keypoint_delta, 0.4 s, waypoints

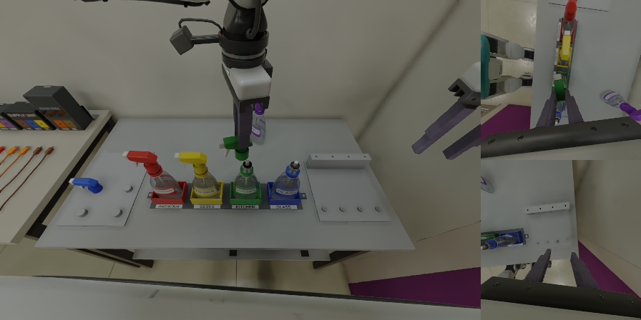R 423 286 253, 0 100 0, 97 0 -26, 50. L 3 282 283, -1 100 0, -26 0 97, 21. Base. Head 3 52. Camera 1324, 0 79 62, 100 0 0

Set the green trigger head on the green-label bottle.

R500499500499501500499501500 L505502500505499479495500520 B500500500 E499500
